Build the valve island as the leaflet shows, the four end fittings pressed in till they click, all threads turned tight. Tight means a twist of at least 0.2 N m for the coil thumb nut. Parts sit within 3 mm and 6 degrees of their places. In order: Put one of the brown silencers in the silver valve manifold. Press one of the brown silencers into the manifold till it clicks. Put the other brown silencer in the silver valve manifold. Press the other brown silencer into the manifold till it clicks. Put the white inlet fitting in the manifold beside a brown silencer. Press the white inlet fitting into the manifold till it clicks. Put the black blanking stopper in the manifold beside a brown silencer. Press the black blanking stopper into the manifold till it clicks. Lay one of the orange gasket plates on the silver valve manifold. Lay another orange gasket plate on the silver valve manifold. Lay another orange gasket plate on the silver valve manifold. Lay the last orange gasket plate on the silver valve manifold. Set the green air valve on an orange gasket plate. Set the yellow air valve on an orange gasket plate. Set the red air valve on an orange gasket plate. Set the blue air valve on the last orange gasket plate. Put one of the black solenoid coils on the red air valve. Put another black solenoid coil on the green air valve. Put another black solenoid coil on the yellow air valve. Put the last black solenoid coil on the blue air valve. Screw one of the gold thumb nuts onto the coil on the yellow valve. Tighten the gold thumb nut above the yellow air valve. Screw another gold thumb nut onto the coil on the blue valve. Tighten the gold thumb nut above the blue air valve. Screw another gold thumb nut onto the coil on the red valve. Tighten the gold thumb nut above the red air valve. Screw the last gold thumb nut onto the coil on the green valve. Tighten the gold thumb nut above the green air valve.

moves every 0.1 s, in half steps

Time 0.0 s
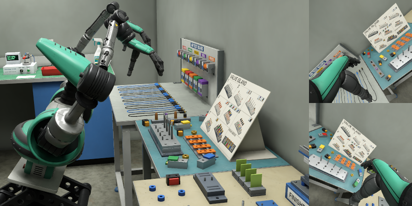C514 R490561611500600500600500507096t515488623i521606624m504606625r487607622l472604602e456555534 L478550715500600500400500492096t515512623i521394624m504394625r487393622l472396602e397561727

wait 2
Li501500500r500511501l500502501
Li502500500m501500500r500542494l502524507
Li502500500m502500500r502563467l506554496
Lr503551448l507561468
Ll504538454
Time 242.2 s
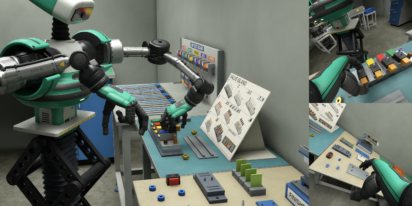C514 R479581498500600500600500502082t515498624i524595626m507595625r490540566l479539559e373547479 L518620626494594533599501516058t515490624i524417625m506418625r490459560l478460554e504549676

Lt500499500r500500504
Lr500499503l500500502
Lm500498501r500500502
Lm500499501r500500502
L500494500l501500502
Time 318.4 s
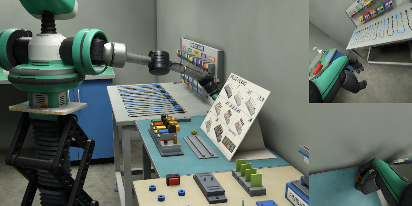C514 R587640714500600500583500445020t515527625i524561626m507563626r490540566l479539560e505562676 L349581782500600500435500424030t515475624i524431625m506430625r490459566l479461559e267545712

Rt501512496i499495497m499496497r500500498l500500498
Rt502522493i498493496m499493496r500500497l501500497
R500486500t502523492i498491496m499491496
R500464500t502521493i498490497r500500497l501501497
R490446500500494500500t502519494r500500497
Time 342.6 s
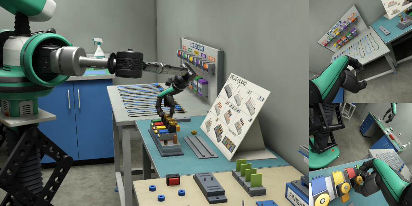C514 R510615652500600500424500565034t515522625i524571625m506571625r490540566l479539560e478548579 L392581754500600500406500465030t515475624i524431625m506430625r490459566l479461559e286545733

R502500500
hold
hold
R500500500t500504500i500497500m500497500
R500502500t500506500i500496500m500495500
Rt500506500i500496500
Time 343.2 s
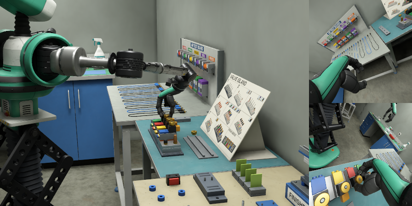C514 R511615652500600500424500565026t515526625i524568625m506568625r490540566l479539560e478548579 L392581754500600500406500465030t515475624i524431625m506430625r490459566l479461559e286545733

Rt500506500i500495500m500495500
Rt500502500i500496500m500495500
R500500502500506500500t500500499i500495500m500495500
R500500502500536500500i500495500m500499500
R500500500500570500500i500495500m500501500
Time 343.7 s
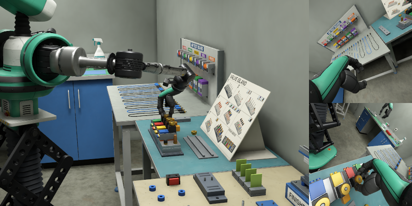C514 R511616653500600500435500576021t515526624i524562626m506563626r490540566l479539560e478548577 L392581754500600500406500465030t515475624i524431625m506430625r490459566l479461559e286545733

R500500498500590500500i500499500m500499500
R502500498500596500500t500511498i499496498m500494498r500501499l500500499
R502500500500596498500t501520495i498492497m499489496r500500497l501500497e473484433
R504500501500594498500t502526491i497487495m499485493
R504500501502588498500t502524491r500500497l501501497
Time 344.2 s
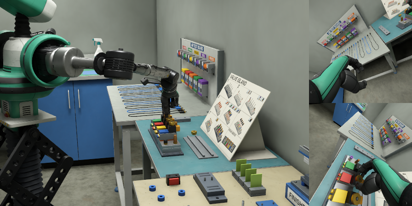C514 R511616653500600499510501600016t515531624i524560625m506563625r490540564l479539557e472546560 L392581754500600500406500465030t515475624i524431625m506430625r490459566l479461559e286546733

R504498501502584500500t502524491i497487495m500485494r500500497l501501497
R504498501502580500500r500500497
R504498501500580500500t502520493i498489496m500487495r500500497l500500498
R504498499500582500500t502517494i498491497m499489495r500500497l500500498
R506498499500588498500m499488495l500500498
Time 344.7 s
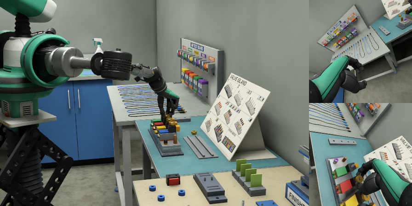C514 R511616653499600500571501570016t514530624i524560625m507563626r490540559l479540553e470545556 L392581754500600500406500465030t515475624i524431625m506430625r490459566l479461559e286546733

R506498499500594498500r500501497l500501498
R506498499500598498500t503520494i498490497
R507498497500598500500t505523492m499487494l500501499
R507498495500598500500t507526491i498489496m499486494r499501499l500501499
R505498495498598500500t509527490
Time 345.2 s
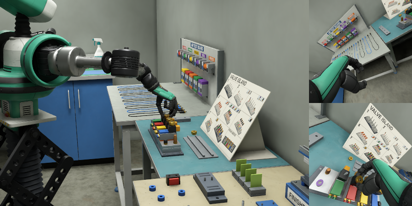C514 R511616654499600501600500504015t510530623i524558625m506562625r490541557l479541551e476546569 L392581754500600500406500465030t515475624i524431625m506430625r490459566l479461559e286546733

R506498493498598500500t511527490i497491496r499502499
R504498493498586500500t513527491m499485494e516496577
R501496496500554500500t515527490m499487494e508490547
Rt517527490i498490496
hold
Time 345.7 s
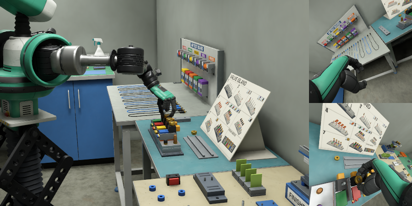C514 R511616653501600501587500450014t508530623i525559625m506560625r490543556l478542551e479546583 L392581754500600500406500465030t515475624i524431625m506430625r490459566l479461559e286545733

Rt518527490i497488496m500490495
Rt516525491i497489496m500491496
Rt507512497i498495498m500496498
Rt496500500i500500499m500499500
Rt494499500i500501500m500500499
Rt496499499i500502500m500501499
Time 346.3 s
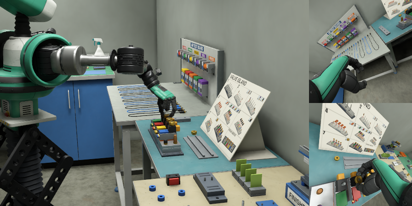C514 R512615653501600501587500450019t510527624i525560625m506561625r490543556l478542551e479546583 L392581754500600500406500465030t515475624i524431625m506430625r490459566l479461559e286545733

Rt498500499i500503500m500502499
Rt499498499i500504500m500504500
Rt503497500i500507501m500507501r500500503l500498504
Rt506497501r500499504l500499503
Rt506500500i499504500r500498507l501498506
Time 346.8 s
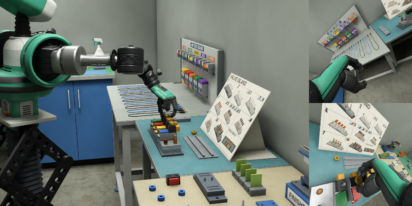C514 R512615653500600500587500450029t511523624i525567625m506568625r490542559l478540554e479546583 L392581754500600500406500465030t515475624i524431625m506430625r490459566l479461559e286545733

Rt504501501r500499504l501499504
Rt502502500r500501503l500500503
Rr500500502l500500502
R500500500500470500500r500500502
R500502500500430500500
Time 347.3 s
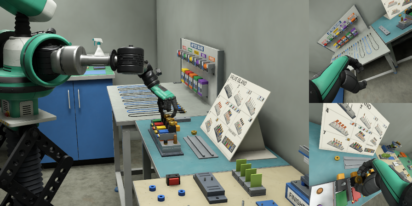C514 R512615653500600500589500455029t515525624i524569625m506569625r490541564l478539558e479546582 L392581754500600500406500465030t515475624i524431625m506430625r490459566l479461559e286545733

R500500500500402500500r500499501l501500501
R498500500500394500500r500499501e473494408
R500498500500392500500
R500498500500392500500r500500501
R500500500500398500500
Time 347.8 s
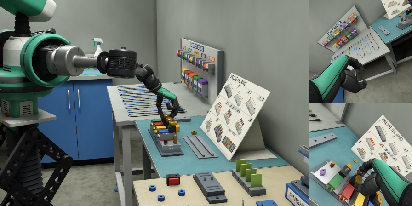C514 R511616653499600499591501541029t515525624i524569625m506569625r490540566l479539559e473545562 L392581754500600500406500465030t515475624i524431625m506430625r490459566l479461559e286545733

R498500500502404500500
R500498500502420500500
R502496500502454498500
hold
R500498502502498500500
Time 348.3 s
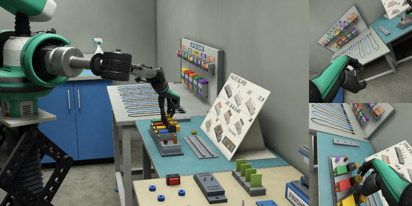C514 R511616653500600499558500582029t515525624i524569625m506569625r490541566l479539559e469546556 L392581754500600500406500465030t515475624i524431625m506430625r490459566l479461559e286545733

hold
R500500500
hold
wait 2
R498498500t500504500i500497500m501495500
R496498501t500505500i500496500
